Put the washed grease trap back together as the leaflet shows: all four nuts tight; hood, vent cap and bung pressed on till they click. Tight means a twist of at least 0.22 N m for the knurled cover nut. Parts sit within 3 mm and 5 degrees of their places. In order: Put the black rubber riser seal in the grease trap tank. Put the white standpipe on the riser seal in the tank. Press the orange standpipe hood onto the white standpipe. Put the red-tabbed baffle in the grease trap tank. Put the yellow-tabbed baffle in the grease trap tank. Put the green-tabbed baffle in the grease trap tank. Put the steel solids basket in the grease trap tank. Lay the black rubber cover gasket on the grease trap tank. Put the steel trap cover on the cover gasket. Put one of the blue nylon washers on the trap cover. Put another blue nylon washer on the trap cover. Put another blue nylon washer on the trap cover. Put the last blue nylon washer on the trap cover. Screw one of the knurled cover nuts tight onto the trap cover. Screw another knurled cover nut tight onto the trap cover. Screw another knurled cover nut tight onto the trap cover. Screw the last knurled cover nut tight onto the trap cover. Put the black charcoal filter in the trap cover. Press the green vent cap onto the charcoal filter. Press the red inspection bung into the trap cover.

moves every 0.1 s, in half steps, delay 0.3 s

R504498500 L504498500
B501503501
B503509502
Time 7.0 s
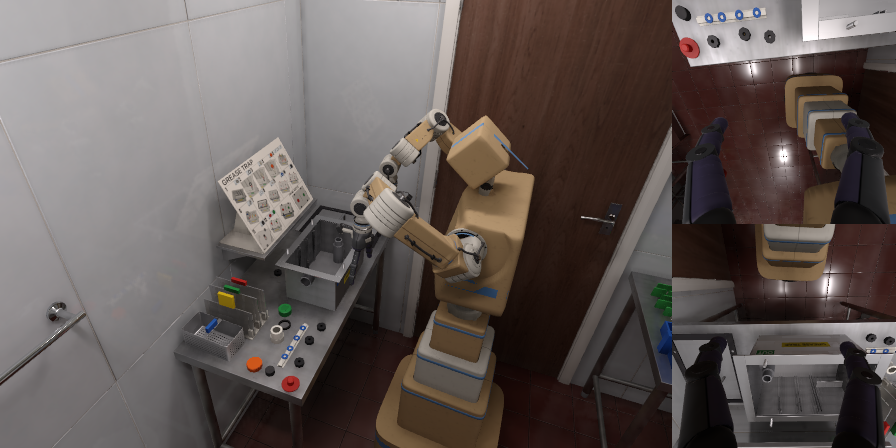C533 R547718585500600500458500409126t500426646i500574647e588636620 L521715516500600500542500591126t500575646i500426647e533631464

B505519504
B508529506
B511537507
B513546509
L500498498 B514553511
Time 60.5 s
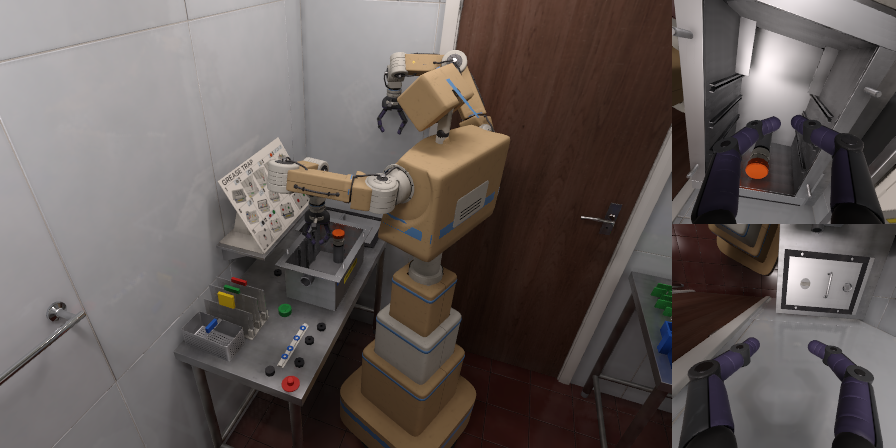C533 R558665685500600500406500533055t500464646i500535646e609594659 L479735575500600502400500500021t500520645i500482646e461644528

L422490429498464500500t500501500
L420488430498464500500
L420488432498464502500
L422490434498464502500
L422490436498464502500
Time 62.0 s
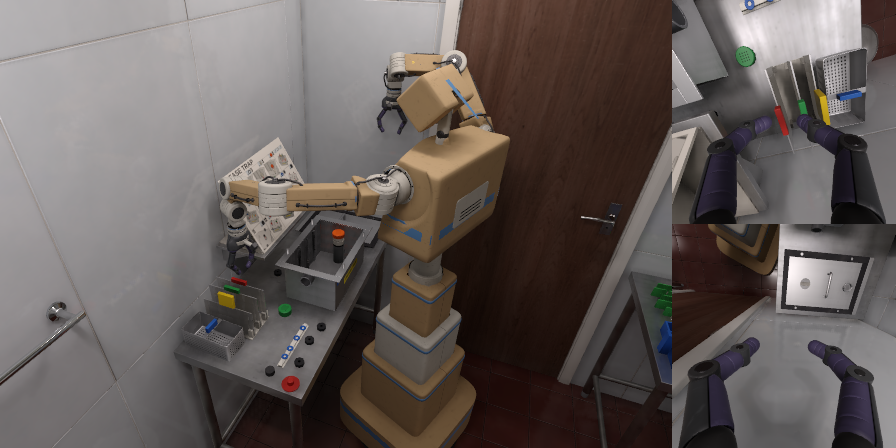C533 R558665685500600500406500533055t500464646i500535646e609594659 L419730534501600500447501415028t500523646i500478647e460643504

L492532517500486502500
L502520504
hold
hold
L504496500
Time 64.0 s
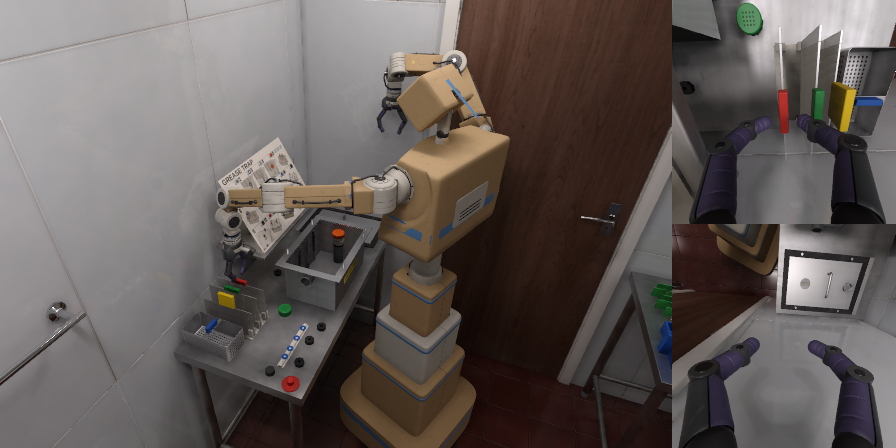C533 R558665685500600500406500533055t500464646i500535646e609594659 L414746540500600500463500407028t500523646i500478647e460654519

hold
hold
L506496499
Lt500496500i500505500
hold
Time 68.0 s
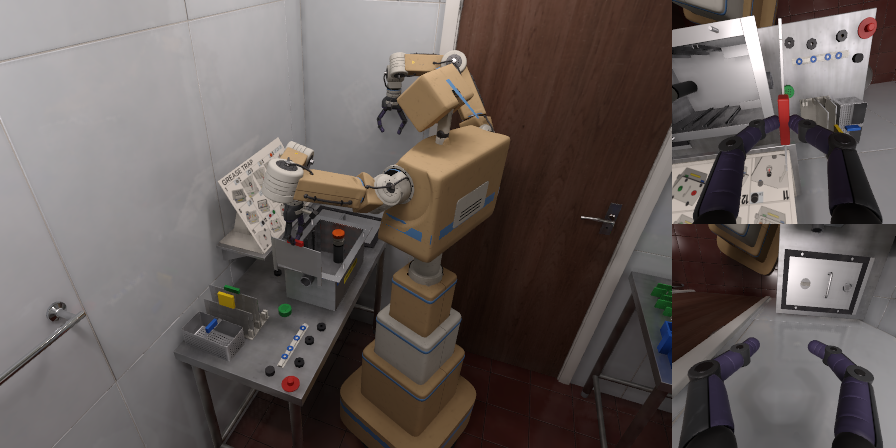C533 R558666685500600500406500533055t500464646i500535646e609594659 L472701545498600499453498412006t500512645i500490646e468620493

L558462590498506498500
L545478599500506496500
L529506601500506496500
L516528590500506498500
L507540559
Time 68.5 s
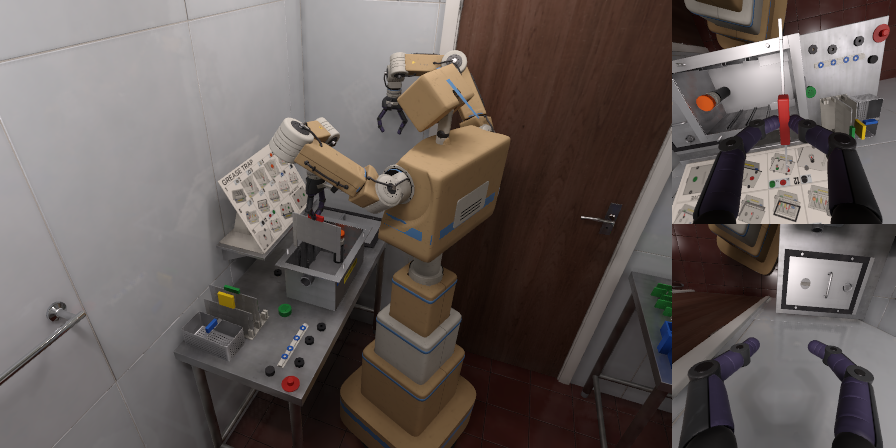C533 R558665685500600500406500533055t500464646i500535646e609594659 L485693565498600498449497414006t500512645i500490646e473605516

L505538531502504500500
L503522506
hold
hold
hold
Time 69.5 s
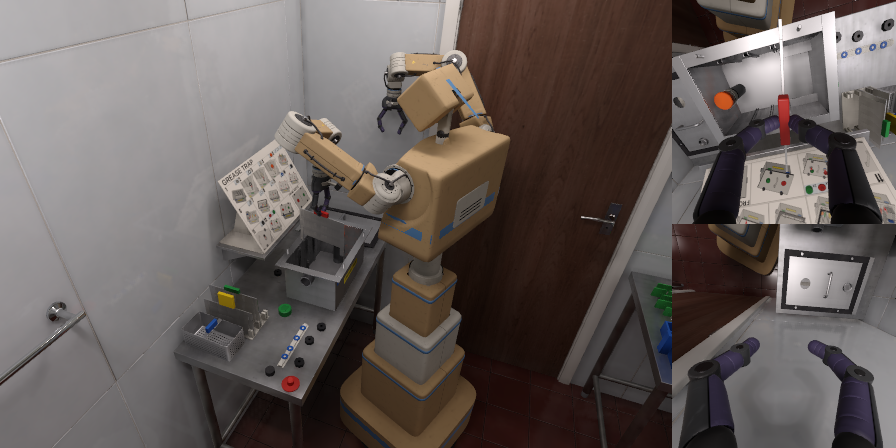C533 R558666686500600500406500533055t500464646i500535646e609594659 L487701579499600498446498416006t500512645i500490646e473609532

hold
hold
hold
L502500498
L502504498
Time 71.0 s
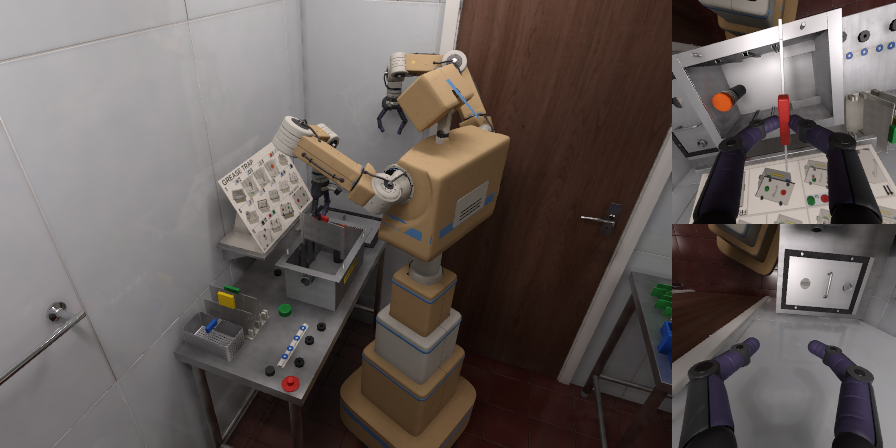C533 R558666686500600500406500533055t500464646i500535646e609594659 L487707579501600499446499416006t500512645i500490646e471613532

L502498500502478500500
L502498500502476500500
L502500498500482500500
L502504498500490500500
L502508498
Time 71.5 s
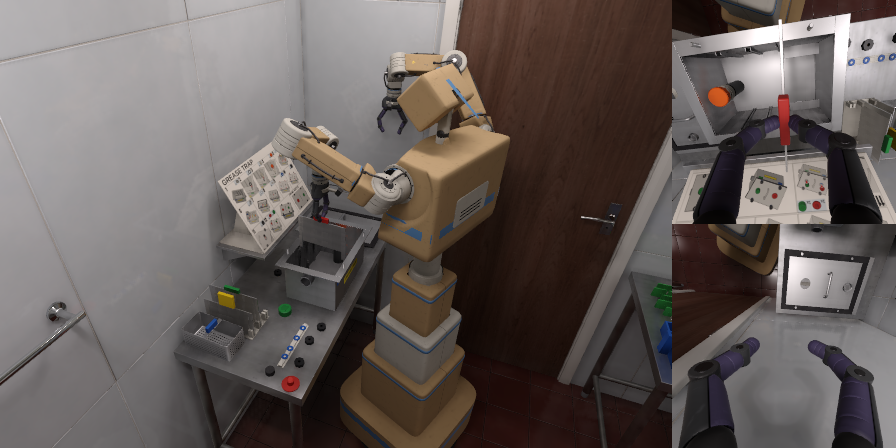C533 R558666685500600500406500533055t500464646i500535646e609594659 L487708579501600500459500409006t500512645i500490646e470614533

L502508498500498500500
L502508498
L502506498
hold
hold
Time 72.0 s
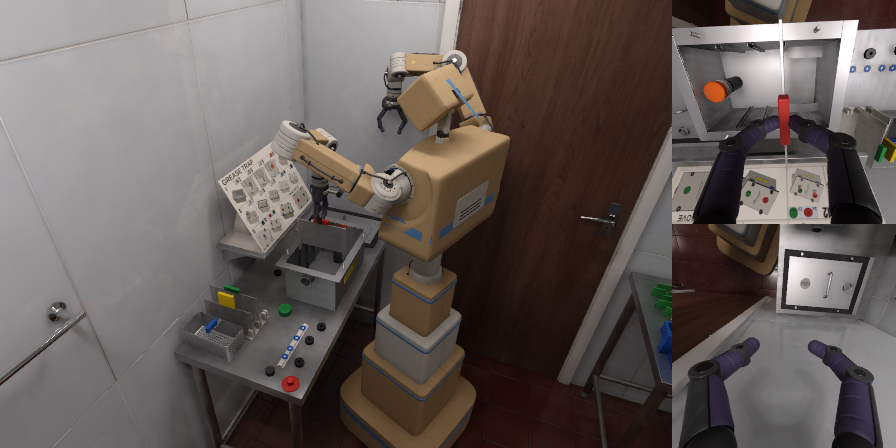C533 R558666686500600500406500533055t500464646i500535646e609594659 L487711579501600499463500407006t500512645i500490646e470616533

L504500498
L502520498
L502544498
L502570498
L502586498e491556531
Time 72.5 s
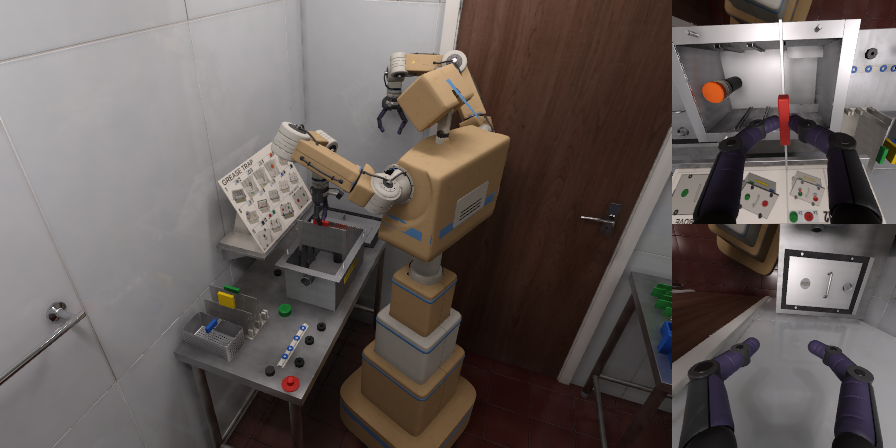C533 R558665685500600500406500533055t500464646i500535646e609594659 L487714579501600499463500407006t500512645i500490646e469618534

L502594498
L502588498
L502576498
L502556498e493560507
L502536498
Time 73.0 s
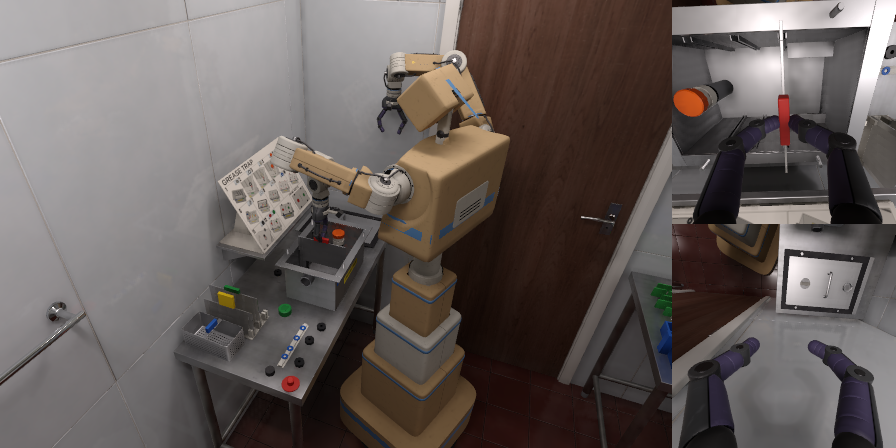C533 R558666686500600500406500533055t500464646i500535646e609594659 L487736579501600499463499407006t500512645i500490646e466633541

L502526496
L502518498
L502516498
L502508498
hold
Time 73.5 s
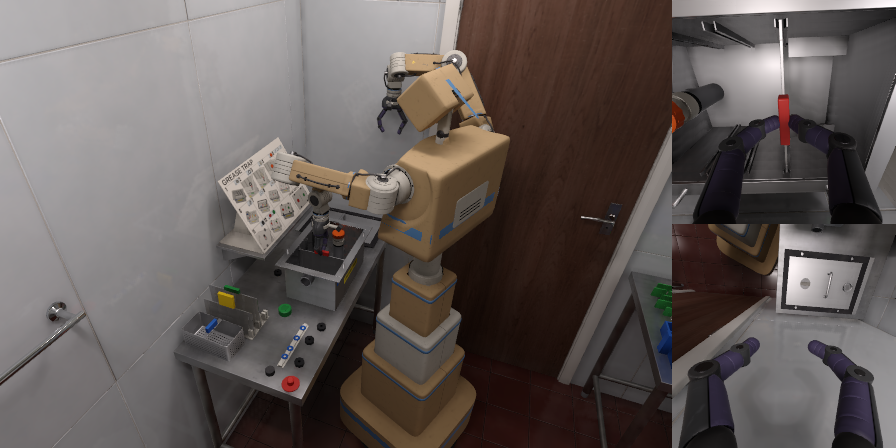C533 R558665685500600500406500533055t500464646i500535646e609594659 L487747579501600499463500407006t500512645i500490646e465643543

hold
L502500498t500485493i500524488
Lt500495498i500508497
L502498498t500501500i500499500
Lt500503500i500497500
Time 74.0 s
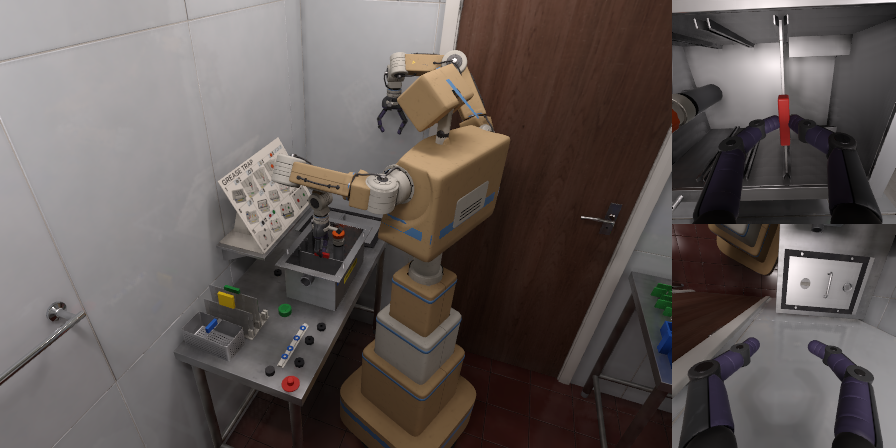C533 R558666686500600500406500533055t500464646i500535646e609594659 L487748579501600500463500407006t500512645i500490646e465644543

Lt500505500i500495500
Lt500506500i500493500
hold
Lt500502501i500497500
hold
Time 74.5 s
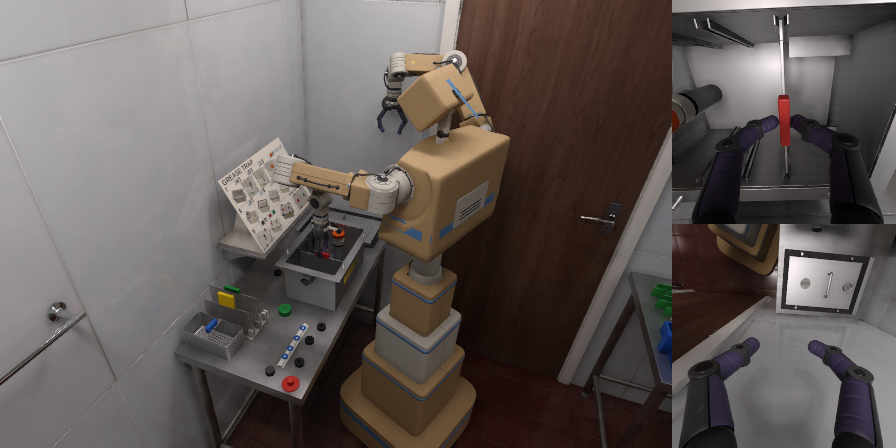C533 R558666686500600500406500533055t500464646i500535646e609594659 L487749579501600500463500407016t500517645i500485646e465644543

hold
L500492500
L500478498
L502464498
L502452498
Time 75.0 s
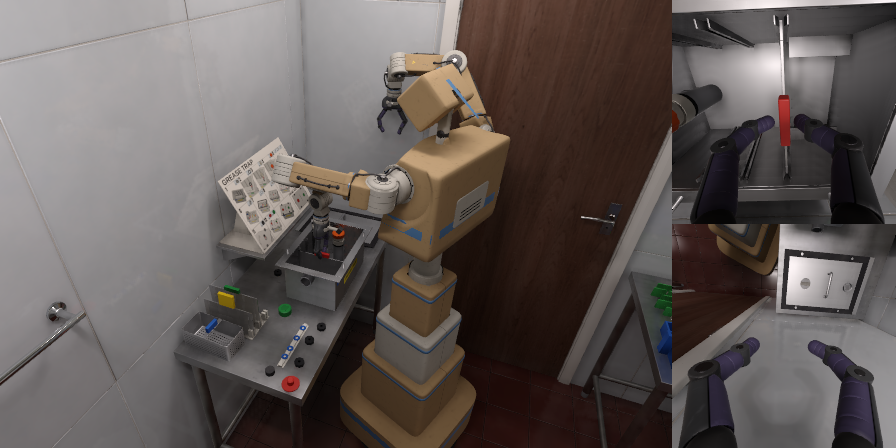C533 R558666686500600500406500533055t500464646i500535646e609594659 L487748579501600499463500407021t500519646i500482647e465644543

L502446498500500502500
L502454498
L502466498
L502482498500500500500
hold
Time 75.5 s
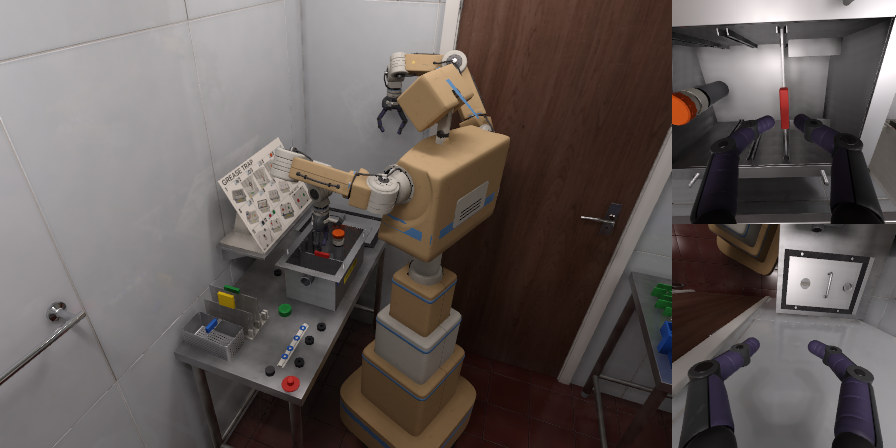C533 R558665685500600500406500533055t500464646i500535646e609594659 L487737579500600500463500407021t500519646i500482647e465636540

hold
B500501500
B502509501
B505524503
B508537504
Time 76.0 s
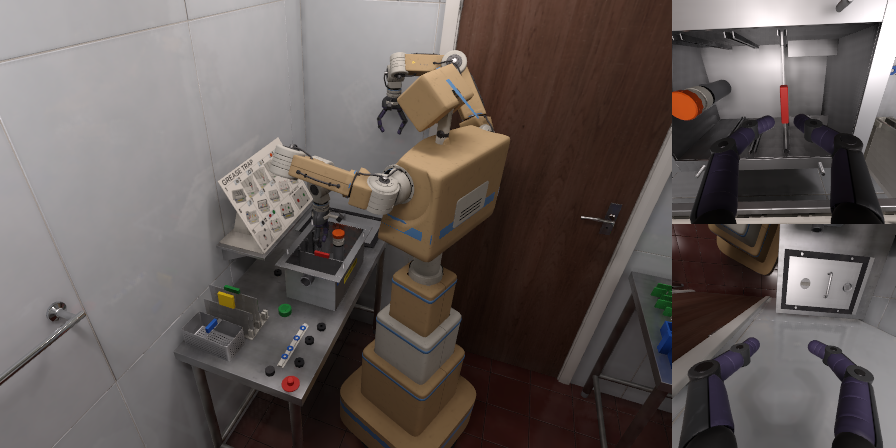C533 R558666686500600500406500533055t500464646i500535646e609594659 L487735579500600500463500407021t500519646i500482647e465635540

B510541504
B509536504
B505523503
hold
hold
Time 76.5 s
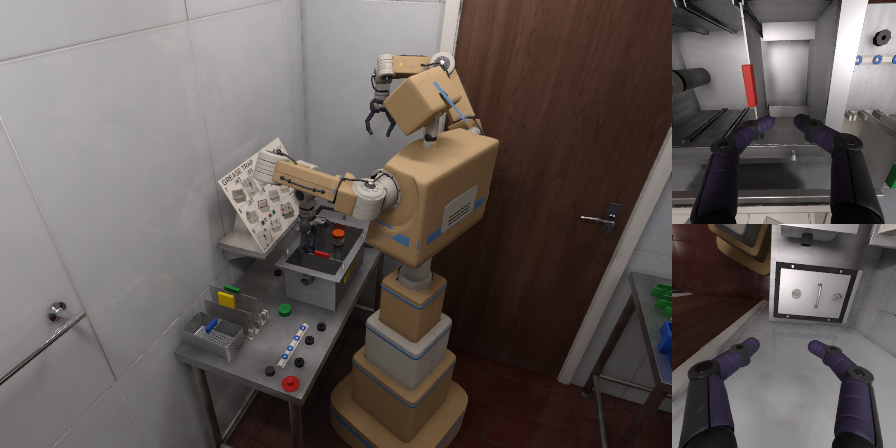C533 R540665675500600501405500532055t500464646i500535646e593594650 L471736567501600500465500406021t500519646i500482647e451635529

hold
hold
hold
hold
hold
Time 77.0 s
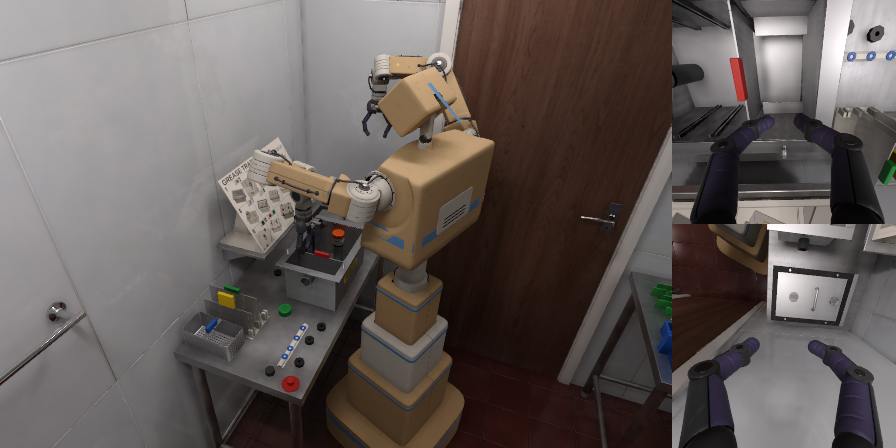C533 R541666675499600500405499532055t500464646i500535646e591594649 L471735567500600500465500406021t500519646i500482647e450635527

L504496500
hold
hold
L487484489
L470472477
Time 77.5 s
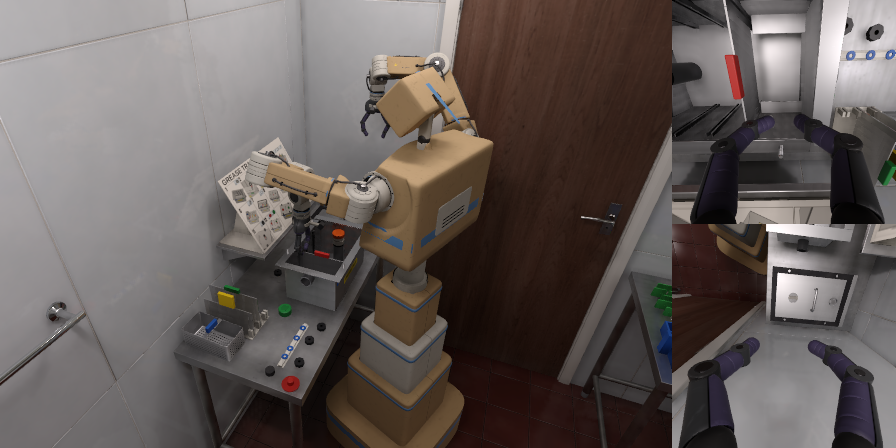C533 R540665675500600500405500532055t500464646i500535646e591594649 L471735567500600500465500406021t500519646i500482647e450635527

L449480461
L431496447
L424504433
L426502429
L431496425500502502500e494514415
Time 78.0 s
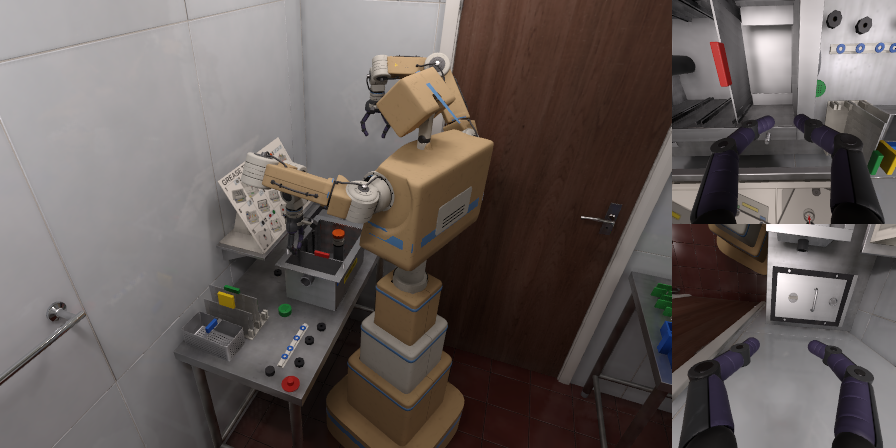C533 R540666675500600500405500532055t500464646i500535646e591594649 L460732560500600500465500406021t500519646i500482647e447633516

L432490427
L428488433
L421490440
L415492446
L412494450
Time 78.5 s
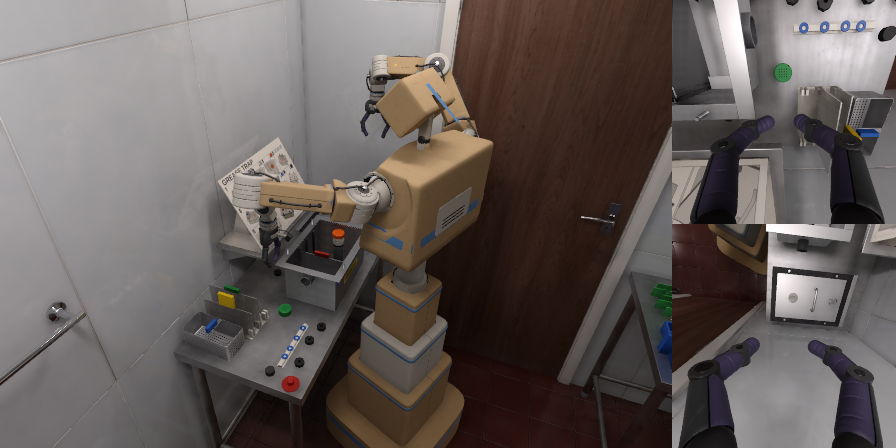C533 R540665674500600500405500532055t500464646i500535646e591594649 L441732541500600501464501407021t500519646i500482647e446636494

L412496452
L414500452
L418508456e495518516
L427518461e492528523
L452526473e493530530
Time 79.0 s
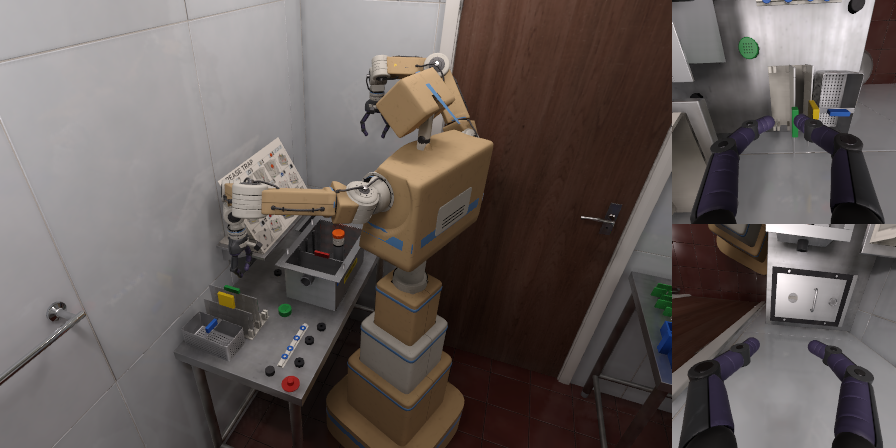C533 R540665674500600500405500532055t500464646i500535646e591594649 L418731528501600500464501407021t500519646i500482647e447638488

L477528488e494528520
L494516497500502502500
hold
L504496500
hold
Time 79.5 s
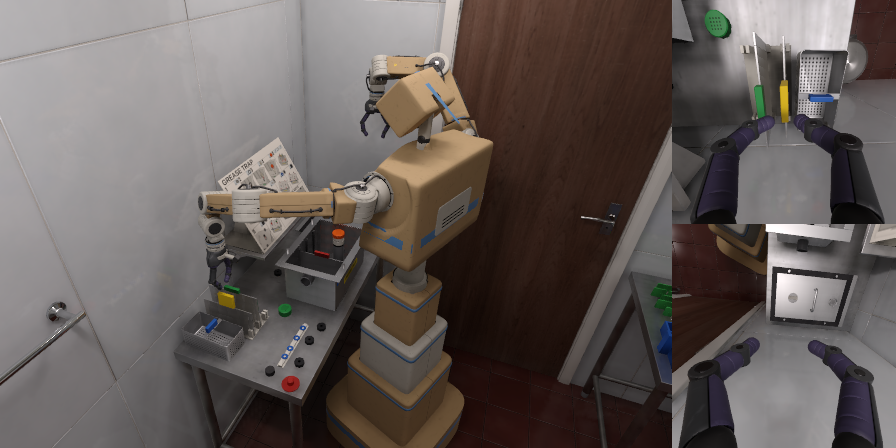C533 R540666674500600500405500532055t500464646i500535646e592594649 L406737521500600500464500407021t500519646i500482647e445644491

L504498500
hold
hold
L506496501
hold
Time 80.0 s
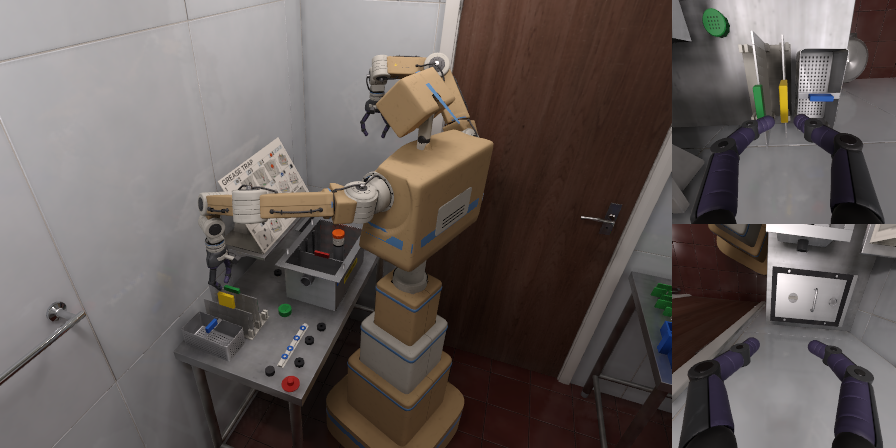C533 R540665674500600500405500532055t500464646i500535646e591594649 L406738521500600500463500407021t500519646i500482647e445644491

hold
hold
L504516498
L504534498
L504542498
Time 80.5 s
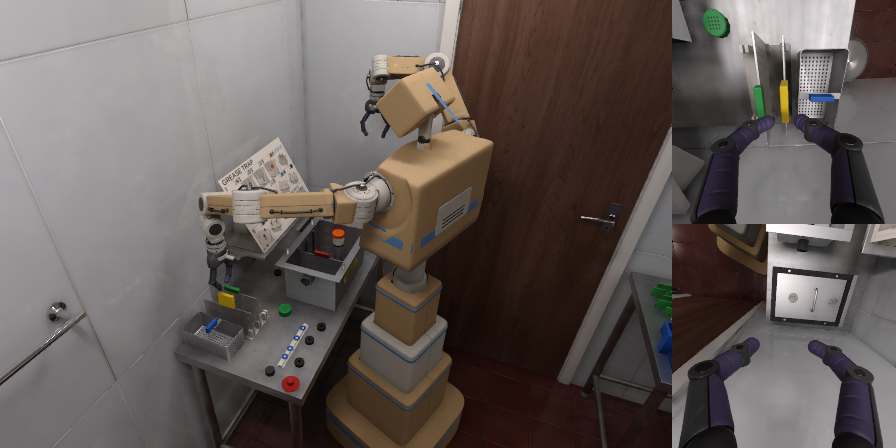C533 R540665674500600500405500532055t500464646i500535646e591594649 L406738521500600500463500407021t500519646i500482647e445644491

L504540498
L504532498
L504524500
L504512500
hold
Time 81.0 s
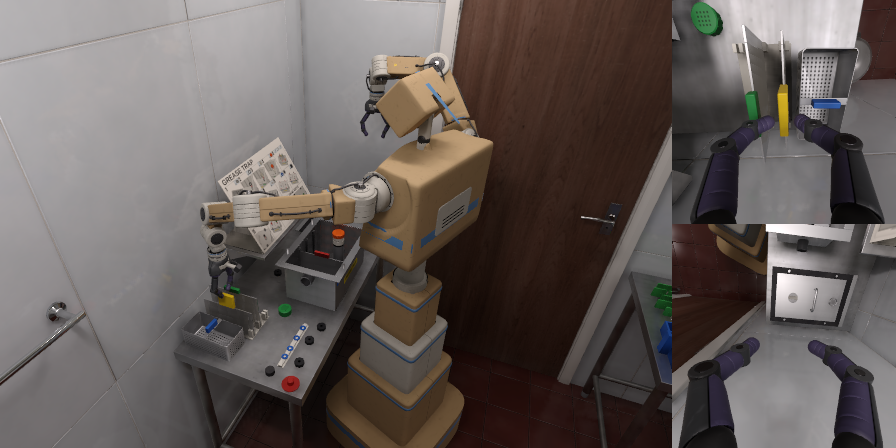C533 R540665674500600500405500532055t500464646i500535646e591594649 L406748521500600500463500407021t500519646i500482647e445650494

hold
hold
hold
hold
L504494500
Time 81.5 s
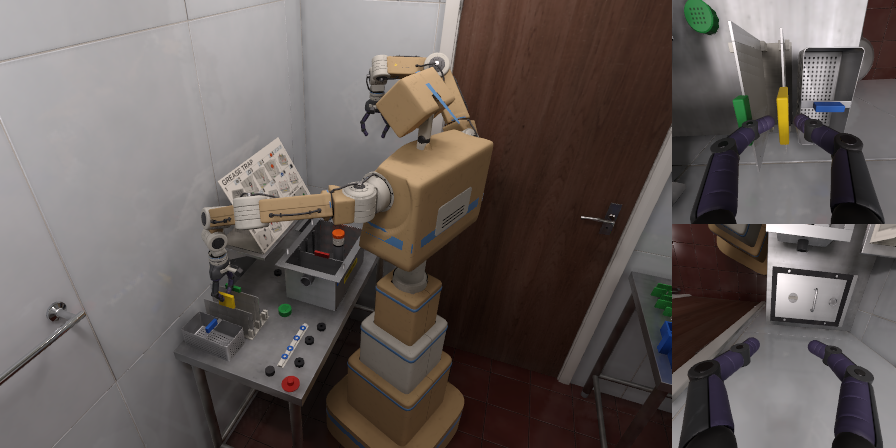C533 R540665674500600500405500532055t500464646i500535646e591594649 L406750521500600500463500407021t500519646i500482646e445651494

hold
L502494498
hold
hold
L504496500t500494500i500505500
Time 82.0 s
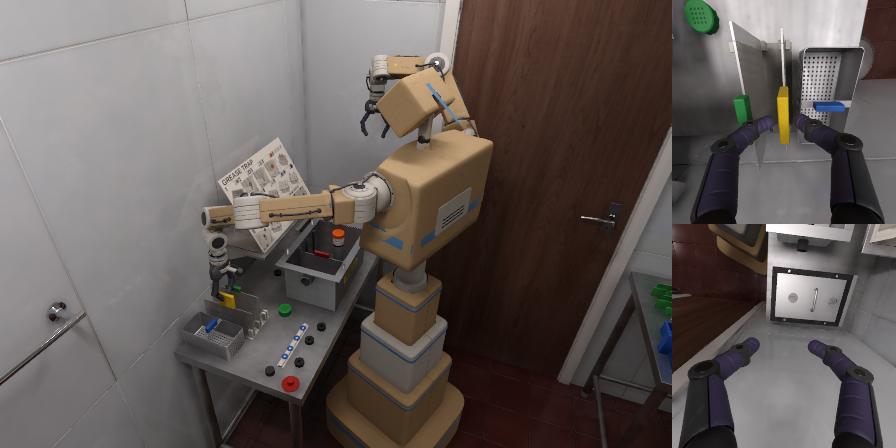C533 R540665674500600500405500532055t500464646i500535646e591594649 L406750521500600500463500407021t500519646i500482646e445651494

hold
Lt500494500
Lt500494500i500505500
Lt500494500i500505500
Lt500498499i500502499
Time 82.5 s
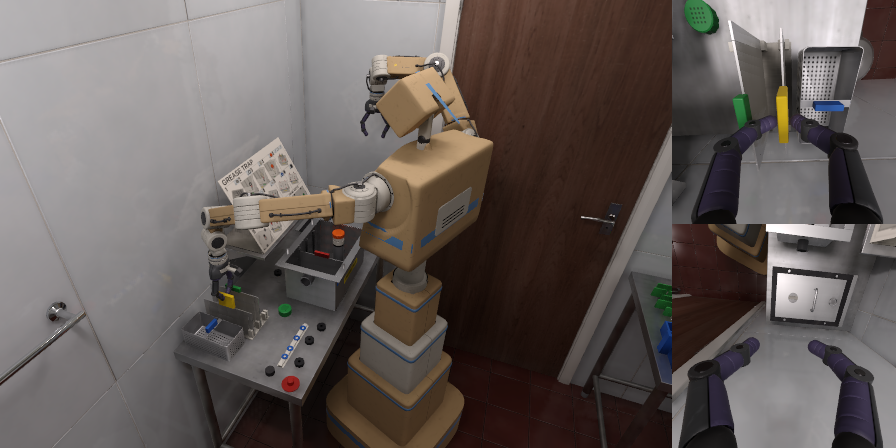C533 R540665674500600500405500532055t500464646i500535646e591594649 L406750521500600500463500407011t500513646i500486647e445651494

Lt500492496i500513494
Lt500484491i500524487
Lt500479488i500531482
Lt500480489i500530483
hold
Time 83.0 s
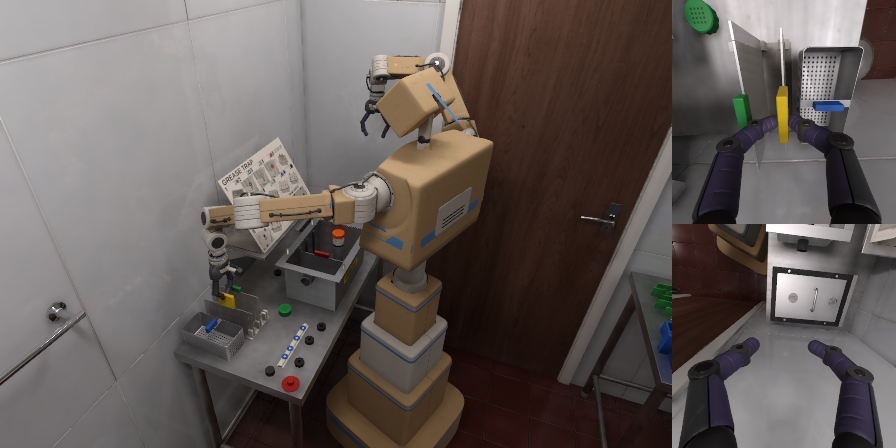C533 R540665674500600500405500532055t500464646i500535646e591594649 L406750521500600500463500407007t500511646i500488646e445651494

L504492500
L504486500
L504470500
L504454498
L504444500
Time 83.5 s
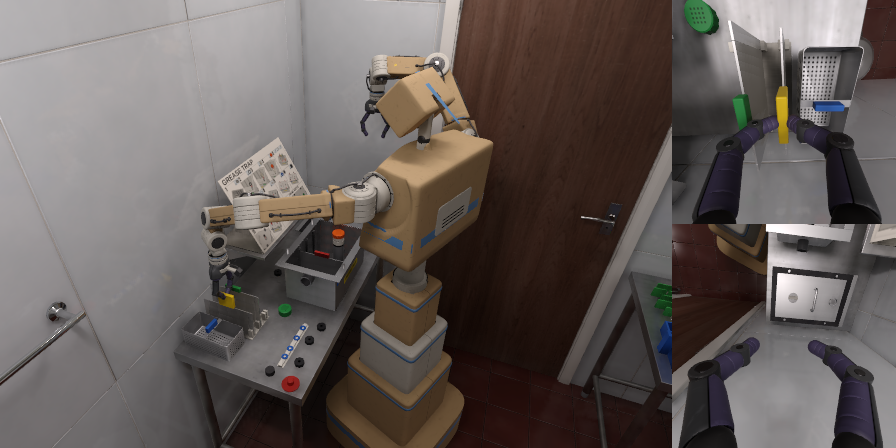C533 R540665674500600500405500532055t500464646i500535646e592594649 L406749521500600500463500407006t500510645i500488646e445650494

L508438499
L518424496
L531412491e509458471
L543406486e514456461
L556402485500502500500e518456457
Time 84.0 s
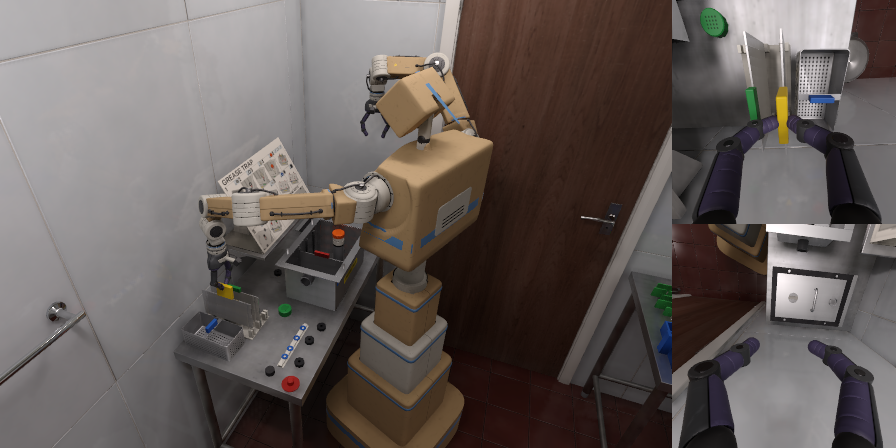C533 R540665674500600500405500532055t500464646i500535646e592594649 L407735521500600500463500407006t500510645i500488646e446643488

L562408486e522458458
L567408490e523450468
L576418501498502498500e524442478
L585426514498504498500e523440488
L592440527500504498500e518450498
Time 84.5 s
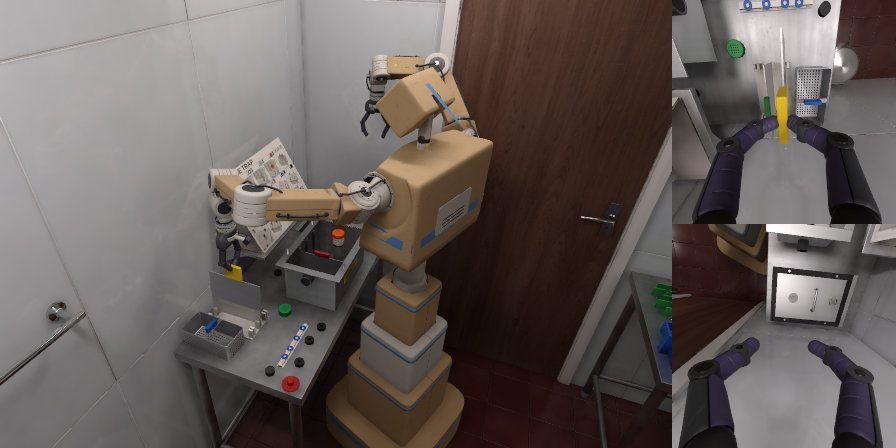C533 R540665674500600500405500532055t500464646i500535646e591594649 L422710518498600501462500407006t500510645i500488646e452632475

L597450539500504498500e513454509
L596464549500506498500
L593474555
L595480561500504496500
L593486563500506496500
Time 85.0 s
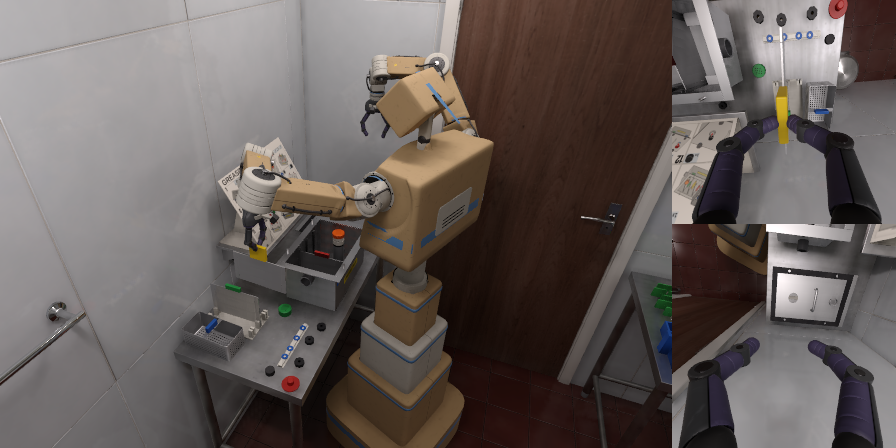C533 R540665674500600500405500532055t500464646i500535646e591594649 L443698525498600501458500409006t500510645i500488646e456620474

L592490567502506498500e502456570
L590492569502506498500e507456581
L590492575502506496500e510458591
L585492578502506496500e513466600
L579492582502506498500e518472604
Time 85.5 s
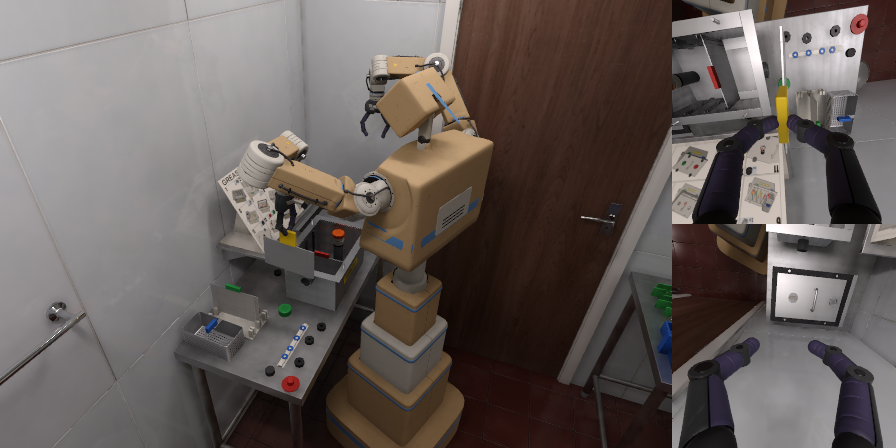C533 R540665674500600500405500532055t500464646i500535646e591594649 L465695542497600501454500411006t500510645i500488646e457609490

L574494587502506498500e524478607
L566494592e531486603
L557494598502504498500e533494601
L545496603502506498500e537502598
L535500604502506498500e538508592
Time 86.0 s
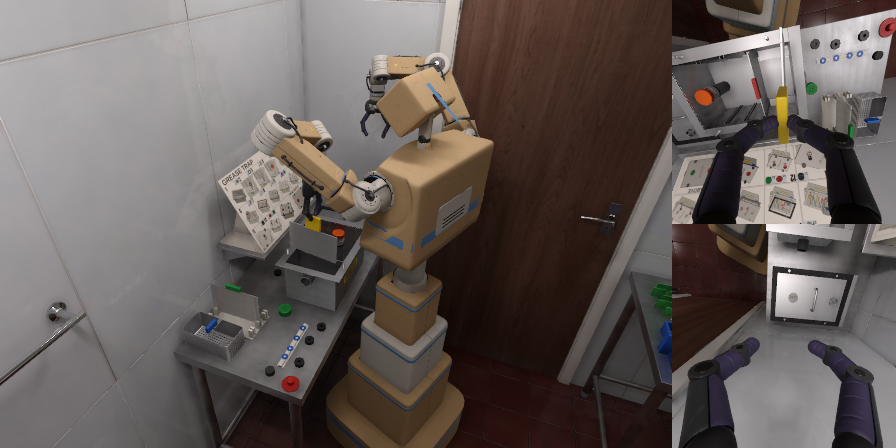C533 R540666675500600500405500532055t500464646i500535646e591594649 L485694566498600502450500413006t500510645i500488646e463601517

L529512597504504498500e536518586
L526522589504504498500e535526580
L518530562502504500500
L509530531
L505520511
